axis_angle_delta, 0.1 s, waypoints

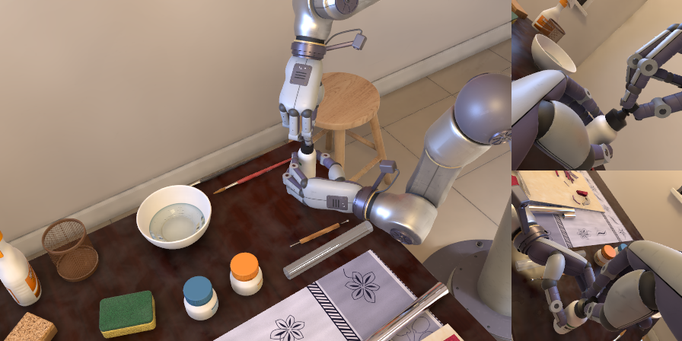R 586 181 170, -1 -2 -100, 25 97 -2, 2, tips 16 42 136, 23 63 139, 6 58 137, -11 28 70. L 588 181 104, 40 -91 -10, -92 -40 0, 29, tips 15 -26 136, 24 -72 138, 6 -73 138, -14 -73 133. Camera 531 990 901, 14 -69 -71, -99 -12 -7

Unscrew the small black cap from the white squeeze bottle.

right position: 0.0 0.0 0.0; rotation: -0.08 -0.14 -0.99 0.5; gripper: 0.0; thumb: 0.4 2.6 -1.1; index: -0.2 -2.2 -0.9; middle: 0.0 -0.5 -0.2; ring: 0.0 0.0 0.0
left position: -0.1 0.0 0.1; rotation: 0.62 0.07 -0.78 0.2; gripper: 1.5; thumb: 0.2 -3.2 -1.1; index: -0.1 1.9 -0.6; middle: 0.0 0.9 -0.3; ring: 0.0 0.5 -0.2
